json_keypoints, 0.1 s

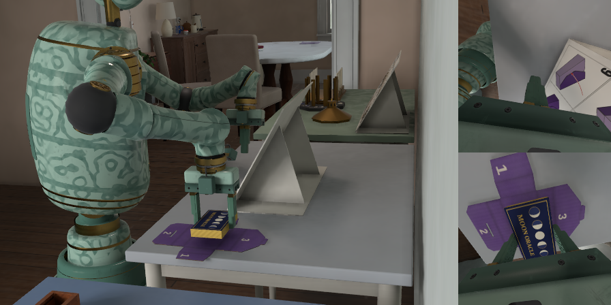R 267 -406 45, 0 -1 -100, 88 -48 1, 69. L 453 86 70, -12 -22 -97, 89 -46 0, 0. Base. Camera 62 -1638 530, 19 95 -26, 98 -21 -5
{"right": {"points": [266.3, -404.7, 164.6, 227.6, -384.1, 44.2, 306.0, -427.0, 44.9]}, "left": {"points": [467.3, 112.5, 186.5, 461.9, 81.1, 70.4, 444.2, 90.4, 70.4]}, "base": [0.0, 0.0, 0.000]}

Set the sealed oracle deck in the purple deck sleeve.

{"right": {"points": [257.9, -390.7, 160.8, 224.0, -370.2, 40.7, 292.7, -410.9, 40.9]}, "left": {"points": [467.5, 112.6, 186.4, 462.2, 81.2, 70.3, 444.4, 90.5, 70.3]}, "base": [0.0, 0.2, 0.000]}
